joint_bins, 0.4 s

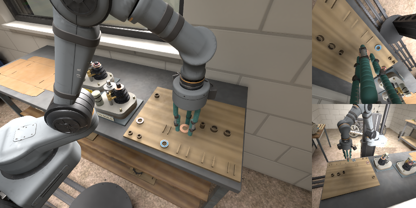R joints 40 17 19 109 -16 60 19, 363 -379 105, 0 -1 -100, -100 3 0, 38. Torso joints 722. Base. Camera 26 -444 557, 63 33 -70, 43 -90 -4

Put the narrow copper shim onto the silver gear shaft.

97 127 88 166 128 131 162 58 128 128 128 128
